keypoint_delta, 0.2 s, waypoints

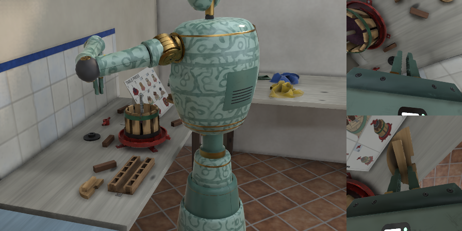R 3 672 2092, -14 97 19, 81 0 58, 17. L -350 494 1640, 1 100 0, -81 0 -58, 12. Base. Camera 821, -1 35 94, 100 2 0

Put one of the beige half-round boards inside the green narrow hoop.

R482464461506501488467501478 L500500500 B500500500
